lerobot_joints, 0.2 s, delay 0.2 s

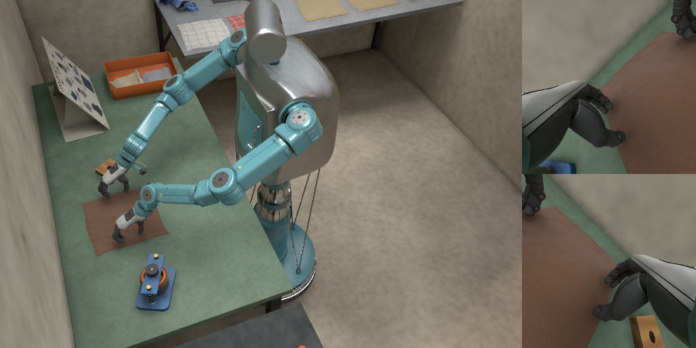R joints 59 13 -73 54 28 -51 54, 619 -115 33, 0 0 -100, 100 0 0, 50, tips 15 14 124, 21 79 125, 4 79 125. L joints 68 11 -94 52 39 -45 66, 619 96 30, 0 0 -100, -100 0 0, 49, tips 15 -15 124, 21 -79 125, 4 -79 125. Torso joints 393. Base. Camera 674 1238 1512, -30 -61 -73, -91 41 3
{"right_j1.pos": 58.8, "right_j2.pos": 13.3, "right_j3.pos": -72.9, "right_j4.pos": 54.4, "right_j5.pos": 28.0, "right_j6.pos": -50.6, "right_j7.pos": 53.8, "right_grip.pos": 52, "right_thumb_x.pos": 15.0, "right_thumb_y.pos": 14.2, "right_thumb_z.pos": 124.5, "right_index_x.pos": 21.3, "right_index_y.pos": 78.8, "right_index_z.pos": 125.4, "right_middle_x.pos": 4.0, "right_middle_y.pos": 79.4, "right_middle_z.pos": 125.4, "left_j1.pos": 67.9, "left_j2.pos": 11.0, "left_j3.pos": -94.2, "left_j4.pos": 51.6, "left_j5.pos": 38.5, "left_j6.pos": -45.5, "left_j7.pos": 65.6, "left_grip.pos": 51, "left_thumb_x.pos": 15.1, "left_thumb_y.pos": -14.9, "left_thumb_z.pos": 124.0, "left_index_x.pos": 21.2, "left_index_y.pos": -78.8, "left_index_z.pos": 125.3, "left_middle_x.pos": 4.0, "left_middle_y.pos": -79.2, "left_middle_z.pos": 125.1, "t1.pos": 393.4, "forward.pos": 0.0, "left.pos": 0.0, "turn_left.pos": 0.0}

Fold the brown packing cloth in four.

{"right_j1.pos": 58.4, "right_j2.pos": 11.6, "right_j3.pos": -72.9, "right_j4.pos": 50.4, "right_j5.pos": 27.7, "right_j6.pos": -47.9, "right_j7.pos": 53.2, "right_grip.pos": 52, "right_thumb_x.pos": 15.0, "right_thumb_y.pos": 14.1, "right_thumb_z.pos": 124.5, "right_index_x.pos": 21.2, "right_index_y.pos": 78.9, "right_index_z.pos": 125.4, "right_middle_x.pos": 4.1, "right_middle_y.pos": 79.7, "right_middle_z.pos": 125.4, "left_j1.pos": 67.0, "left_j2.pos": 9.5, "left_j3.pos": -94.1, "left_j4.pos": 48.3, "left_j5.pos": 38.4, "left_j6.pos": -43.7, "left_j7.pos": 64.8, "left_grip.pos": 51, "left_thumb_x.pos": 15.2, "left_thumb_y.pos": -15.5, "left_thumb_z.pos": 124.0, "left_index_x.pos": 21.2, "left_index_y.pos": -78.1, "left_index_z.pos": 125.2, "left_middle_x.pos": 4.1, "left_middle_y.pos": -78.5, "left_middle_z.pos": 125.1, "t1.pos": 393.5, "forward.pos": 0.0, "left.pos": -0.1, "turn_left.pos": 0.0}
